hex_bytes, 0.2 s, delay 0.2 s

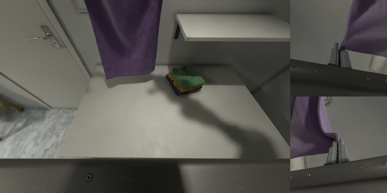R 59 -40 502, -58 35 73, 0 -90 44, 3. L -219 -41 502, 41 40 82, 0 90 -44, 3. Base. Head 0 54. Camera 573, 0 81 58, 100 0 0

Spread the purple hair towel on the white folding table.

7DE80888E81D7DC813FA07697ED852800800800FB8800800800800800
